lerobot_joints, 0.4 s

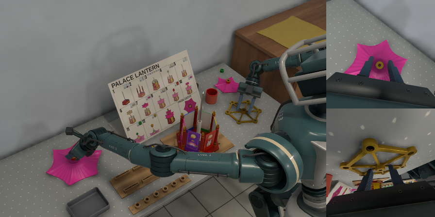R joints 83 59 -111 86 -44 66 -104, 417 -240 14, -25 63 -73, -93 -36 0, 44. L joints 85 42 -109 37 86 -34 -152, 707 522 67, 62 25 -74, 37 -93 -1, 41. Torso joints 322. Base. Camera -202 918 1175, 52 -52 -68, -69 -72 2
{"right_j1.pos": 83.1, "right_j2.pos": 58.5, "right_j3.pos": -110.8, "right_j4.pos": 86.3, "right_j5.pos": -44.4, "right_j6.pos": 65.9, "right_j7.pos": -103.9, "right_grip.pos": 40, "left_j1.pos": 84.7, "left_j2.pos": 41.6, "left_j3.pos": -108.9, "left_j4.pos": 37.3, "left_j5.pos": 86.2, "left_j6.pos": -34.0, "left_j7.pos": -152.0, "left_grip.pos": 37, "t1.pos": 322.1, "forward.pos": 0.0, "left.pos": 0.0, "turn_left.pos": 0.0}

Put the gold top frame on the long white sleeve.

{"right_j1.pos": 83.1, "right_j2.pos": 58.6, "right_j3.pos": -110.8, "right_j4.pos": 86.3, "right_j5.pos": -44.5, "right_j6.pos": 65.9, "right_j7.pos": -103.9, "right_grip.pos": 0, "left_j1.pos": 84.7, "left_j2.pos": 41.6, "left_j3.pos": -108.9, "left_j4.pos": 37.3, "left_j5.pos": 86.2, "left_j6.pos": -34.0, "left_j7.pos": -152.0, "left_grip.pos": 37, "t1.pos": 322.1, "forward.pos": 0.0, "left.pos": 0.0, "turn_left.pos": 0.0}
